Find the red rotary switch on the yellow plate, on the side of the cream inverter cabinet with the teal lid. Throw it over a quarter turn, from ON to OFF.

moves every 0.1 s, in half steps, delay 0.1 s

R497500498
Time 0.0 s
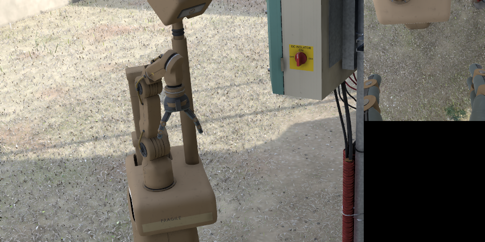C523 R478680655500600500599500516106t500437622i510562623m490562623e455653692

R508504503505502496500t500506500i500494500m500494500
R525508510511506491500t500512500i500489500m500489500
R541512518518510488500t500511500i500489500m500489500
R552514526525512485500t500510499i500490499m500490499
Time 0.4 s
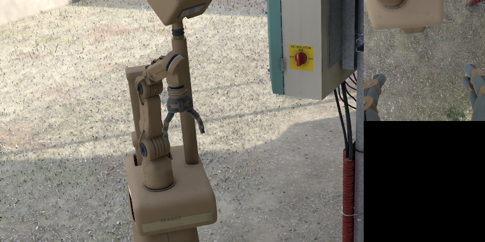C523 R482682657504600505599495513095t500445623i510554624m490554624e455654692

R558512532529514483500t500507499i500490499m500490499
R560510536530514482500t500506500i500489500m500489500
R560506536531512483500t500505500i500488500m500488500
R562502537531512483500t500506500i500488500m500488500
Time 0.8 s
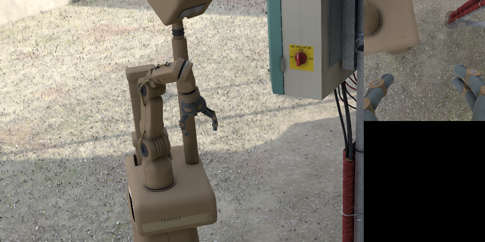C523 R496684665517595525598482501073t500454622i510542623m490542623e457654689

R562498537533512484500t500507500i500488500m500488500
R560494539533510487500t500508500i500488500m500488500
R561492542533510487500t500509500i500495500m500495500
R561488542533510487500t500509500i500495500m500495500
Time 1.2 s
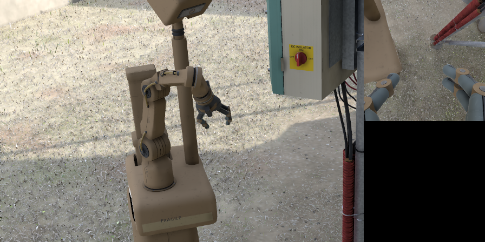C523 R510683675529584545596474487052t500462622i510528623m490528623e460655687

R562484540533510487500t500509500
R562480540533510487500t500503500i500497500m500497500
R561478542535510488500t500512498i500489498m500489498
R563476543535508488500t500504500i500499500m500499500
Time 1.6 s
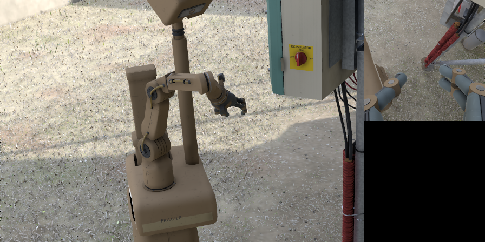C523 R525680685539568562592471473040t500470622i510525623m490525623e464656685

R564472541535508488500t500508498i500496499m500496499
R563470539535510488500t500499501i500505501m500505501
R562468537536510490500
R560466539536510490500t500497501
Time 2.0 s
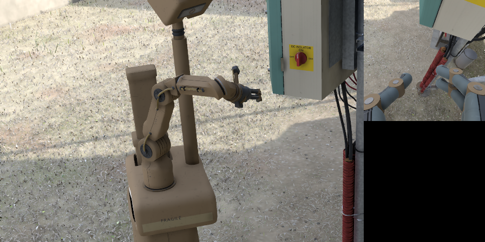C523 R539673695548546575588473460031t500476622i510522623m490522623e469657684

R562464537536512490500
R560464536536512490500
R558464535536512493500
R558466532535512495500
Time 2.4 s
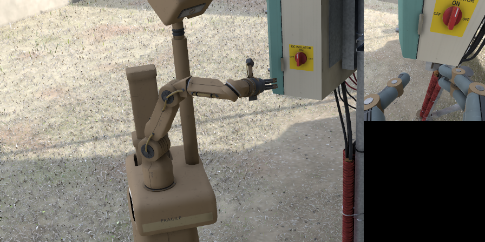C523 R553665704556523580583481448036t500474622i510525623m490525623e474659684

R557466530535512495500
R557468530536514498500
R548474526530512499500
R534480518523510499500
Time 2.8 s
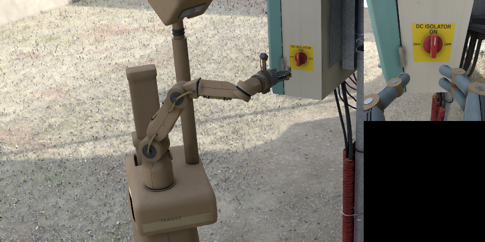C523 R566658712563502578578495438036t500474622i510525623m490525623e480662685

R519488508516506499500
R506494502
hold
R498500496500502500500
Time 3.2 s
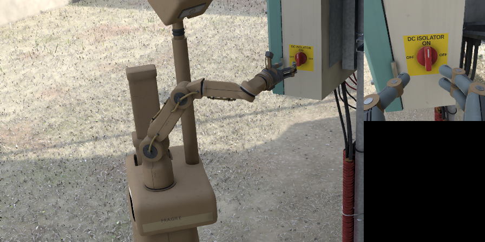C523 R570656714565495576576500435036t500474622i510525623m490525623e482663687

hold
Rt500501500i500499500m500499500
R504500505
R516500516t500508498i500494498m500494498
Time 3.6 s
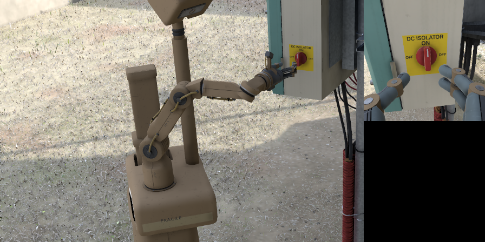C523 R570656714566495575575501434036t500475622i510525623m490525623e482663687

R527498524501502498500t500503500i500497500m500497500
R534498528501504498500t500505500i500495500m500495500
R533498530503504499500t500503501
R528498526t500504500i500495500m500495500
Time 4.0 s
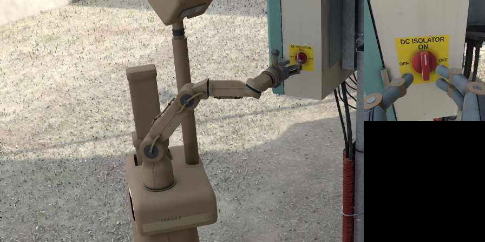C523 R576656719566494574575500433027t500479622i510521623m490521623e486666688

R520498521501502498500t500505500i500495500m500495500
R513498513t500505500i500495500m500495500
R505498506t500505500i500495500m500495500
Rt500505500i500495500m500495500
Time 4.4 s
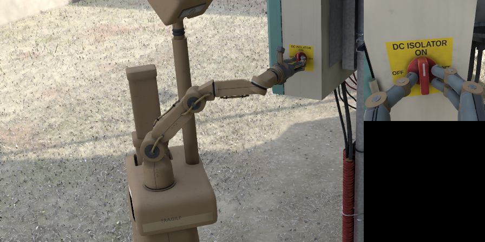C523 R582656725567493573574501432015t500485622i510515623m490515623e491669690

Rt500505500i500495500m500495500
Rt500505500i500495500m500495500
Rt500501500i500499500m500499500
Rt500512494i500491496m500491496
R498500496t500523486i500483491m500483491
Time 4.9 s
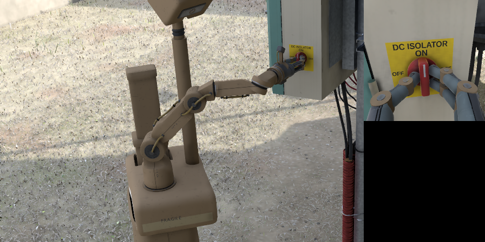C523 R582655725568493573574501432008t500488623i510511624m490511624e491669691

R495500494t500528481i500478488m500478488
hold
Rt500526483
hold
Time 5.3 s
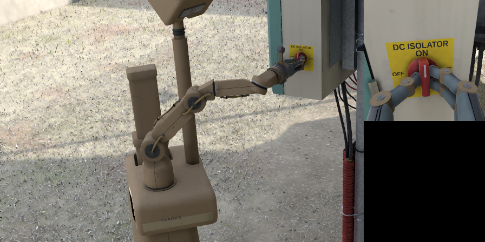C523 R582656725568493573574501432005t500491621i510510623m490510623e491669691

hold
R496498492496502495500
R496498492491502489500
R496500492475502473500
R496500492458504455500
R496498492444506437500i500477488
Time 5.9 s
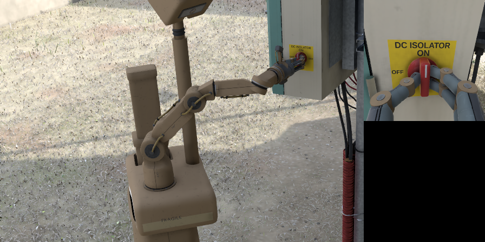C523 R582656725568493573572487432005t500490621i510511623m490509622e491669691

R496498492432508426500i500475487m500482490
R496498492428508421500
R496498492426508420500
R496498492428508421500
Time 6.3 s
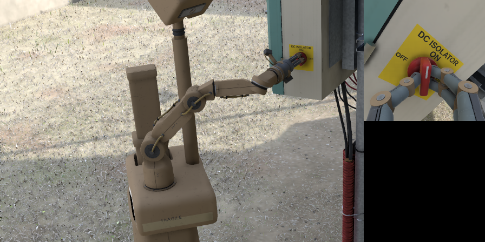C523 R582656725568493573546426451005t500490621i510511623m490508623e491669691

R494498491432508426500
R494498491444506440500
R496498492457504456500i500478489m500480489
R496498492477504477500m500478488
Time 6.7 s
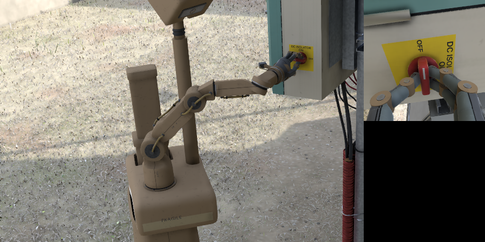C523 R582656725567493574496400494005t500490621i510509622m490510623e491669690

hold
R496500492498502496500m500481489
hold
hold
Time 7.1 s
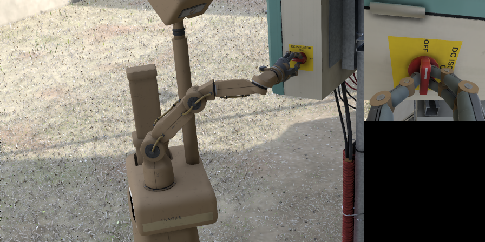C523 R582656725568493573485401504005t500490621i510511622m490508623e491669690

Rt500521488i500482492m500485492
Rt500507497i500494498m500495498
Rt500499500i500500501m500501500
R496498492t500499500i500501500m500501500
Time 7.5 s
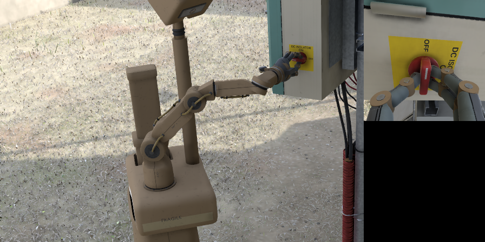C523 R582656725568493573485401504006t500490622i510511622m490509623e491669690

Rt500499500i500501500m500501500
R497498498500500500500t500498499i500502499m500502499
Rt500495500i500505500m500506500
R497500498t500494500i500505500m500507500
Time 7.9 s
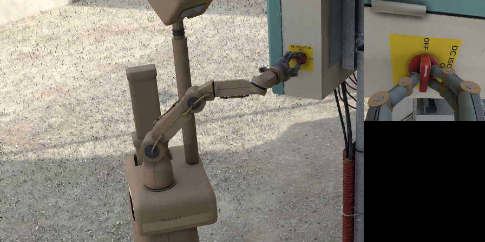C523 R582655724568493573485401505010t500487622i510513623m490511623e491669690

Ri500503500
Rt500498500i500501500
R496498495t500497500i500502500m500503500
R486500485t500492500i500508500m500508500
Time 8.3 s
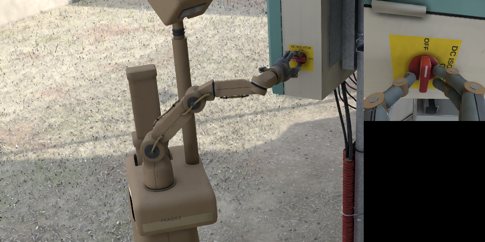C523 R582656724568493573485401505021t500482622i510517623m490517623e491669690

R472502471t500487500i500513500m500513500
R457504453t500488500i500512500m500512500
R446504441
R441504438
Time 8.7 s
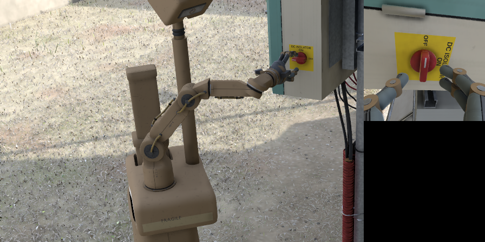C523 R577656719568493573485401504042t500471622i510528623m490528623e486665689

R443506439t500499500
R455506449
R469504464
R484502481
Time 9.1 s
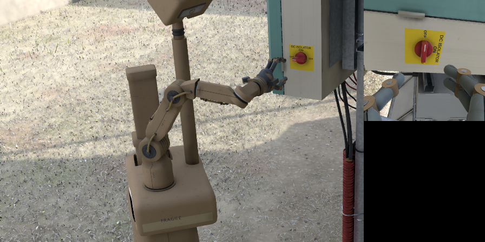C523 R565657706568493573485401504049t500468622i510531623m490531623e477660686

hold
hold
hold
R497498498
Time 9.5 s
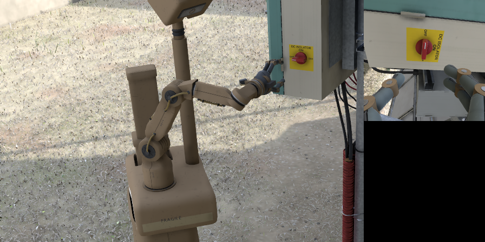C523 R563657704568493573485401505049t500468622i510531623m490531623e476660685

hold
hold
hold
hold
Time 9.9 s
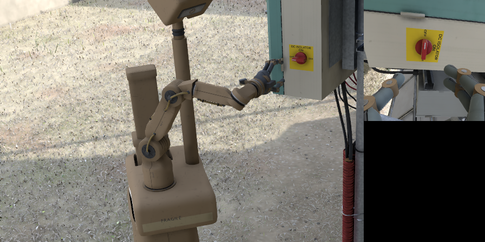C523 R563657704568493573485401505049t500468622i510531623m490531623e476660685

hold
hold
hold
hold
hold
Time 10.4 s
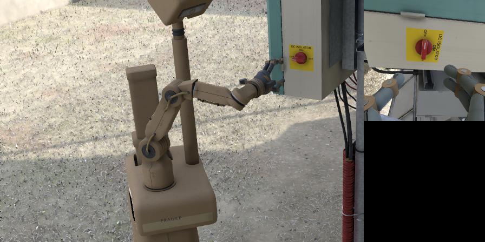C523 R563657704568493573485401505049t500468622i510531623m490531623e476660685

hold
hold
hold
hold
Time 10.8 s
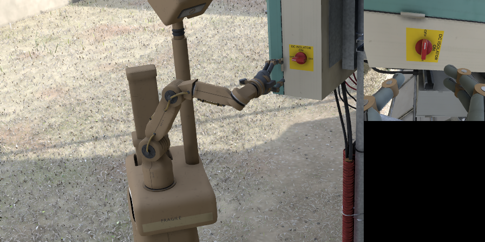C523 R563657704568493573485401505049t500468622i510531623m490531623e476660685

done
